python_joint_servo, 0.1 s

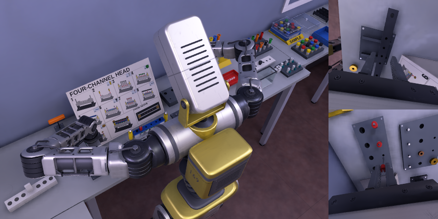R joints 89 45 -106 85 -90 73 -51, 498 -253 126, 0 0 -100, -100 -3 0, 12. L joints 86 61 -117 114 75 -64 -32, 365 272 68, 0 0 -100, 100 3 0, 38. Torso joints 475. Base. Camera -383 428 1216, 54 -37 -76, -53 -84 3
right.servo_j([1.549, 0.779, -1.849, 1.488, -1.563, 1.272, -0.893])
right.gripper.move(0.012)
left.servo_j([1.503, 1.070, -2.033, 1.986, 1.313, -1.112, -0.556])
left.gripper.move(0.038)
torso.move(0.475)
base.move(0.000, 0.000, 0.000)

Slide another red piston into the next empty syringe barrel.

right.servo_j([1.612, 0.776, -1.842, 1.585, -1.544, 1.325, -0.802])
right.gripper.move(0.000)
left.servo_j([1.503, 1.069, -2.034, 1.985, 1.312, -1.111, -0.557])
